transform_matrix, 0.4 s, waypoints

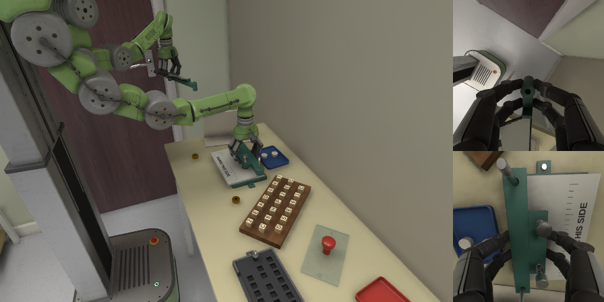R 596 -68 847, 0 0 -100, -99 -10 0, 51, tips 18 -33 146, 18 34 146, -18 34 146, -18 -33 146. L 378 490 1008, 0 0 -100, 83 56 0, 11, tips 19 13 145, 18 -14 145, -18 -14 145, -18 13 146. Base. Camera 324 -962 1514, 18 81 -57, 97 -24 -4
right matrix: 0.100 -0.995 -0.001 0.596 -0.995 -0.100 0.001 -0.068 -0.001 0.001 -1.000 0.847; gripper: 0.051; thumb: 0.018 -0.033 0.146; index: 0.018 0.034 0.146; middle: -0.018 0.034 0.146; ring: -0.018 -0.033 0.146
left matrix: -0.557 0.830 -0.004 0.378 0.830 0.557 0.000 0.490 0.002 -0.003 -1.000 1.008; gripper: 0.011; thumb: 0.019 0.013 0.145; index: 0.018 -0.014 0.145; middle: -0.018 -0.014 0.145; ring: -0.018 0.013 0.146
base: 0.000 0.000 0.000

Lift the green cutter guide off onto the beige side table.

right matrix: 0.091 -0.996 -0.002 0.592 -0.996 -0.091 -0.006 -0.074 0.006 0.003 -1.000 0.938; gripper: 0.036; thumb: 0.018 0.001 0.133; index: 0.018 -0.014 0.124; middle: -0.018 -0.015 0.124; ring: -0.018 0.014 0.124
left matrix: -0.558 0.830 0.000 0.377 0.830 0.558 -0.008 0.489 -0.007 -0.005 -1.000 1.009; gripper: 0.000; thumb: 0.018 -0.016 0.128; index: 0.019 0.030 0.114; middle: -0.017 0.031 0.111; ring: -0.017 -0.032 0.111
base: 0.000 0.000 -0.001
